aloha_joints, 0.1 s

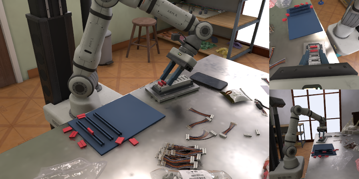R joints -38 13 103 -22 98 -31, 394 156 808, -18 -62 -76, -96 28 0, 34. Torso joints 158. Camera 871 -530 1271, -58 62 -52, 72 69 1
[-0.666, 0.232, 1.803, -0.389, 1.704, -0.550, 0.31, 0.158]

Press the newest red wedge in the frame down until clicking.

[-0.666, 0.229, 1.798, -0.390, 1.711, -0.552, 0.38, 0.158]
